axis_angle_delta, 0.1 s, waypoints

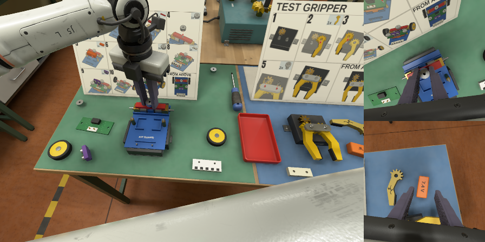R 242 -549 85, -21 -34 -92, -85 53 0, 52. L 483 15 81, 0 0 -100, -55 -84 0, 24. Base. Head -11 56. Camera 140 -14 468, 55 -11 -83, -20 -98 0

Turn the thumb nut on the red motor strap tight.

right position: 0.0 0.1 0.0; rotation: -0.51 0.18 0.84 0.4
left position: 0.0 0.0 0.0; rotation: 0.00 0.00 -1.00 27.5; gripper: 0.0
base: 0.0 0.0 0.0
head: 0.4 -0.1
